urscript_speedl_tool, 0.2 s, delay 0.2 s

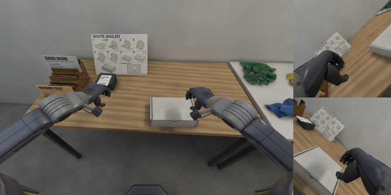R 204 456 368, -7 94 33, -20 -34 92, 35, tips 15 22 124, 21 72 125, 4 72 125, -12 72 122, -27 74 109. L -195 457 387, 10 94 33, -29 35 -89, 36, tips 15 -21 124, 21 -72 125, 4 -72 125, -12 -72 122, -28 -74 109. Base. Head 0 49. Camera 1439, 0 75 66, 100 0 0

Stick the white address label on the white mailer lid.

speedl(in_tool([0.004, 0.001, 0.000, 0.00, 0.00, 0.00]), a=5) # right
rq_move(163) # right
set_thumb([0.000, 0.000, 0.000]) # right
set_index([0.000, 0.000, 0.000]) # right
set_middle([0.000, 0.000, 0.000]) # right
set_ring([0.000, 0.000, 0.000]) # right
set_little([0.000, 0.000, 0.000]) # right
speedl(in_tool([-0.004, 0.001, 0.001, 0.00, 0.00, 0.00]), a=5) # left
rq_move(161) # left
set_thumb([0.000, 0.000, 0.000]) # left
set_index([0.000, 0.000, 0.000]) # left
set_middle([0.000, 0.000, 0.000]) # left
set_ring([0.000, 0.000, 0.000]) # left
set_little([0.000, 0.000, 0.000]) # left
set_base([0.047, 0.219, -0.05])
set_head([0.00, 0.00])
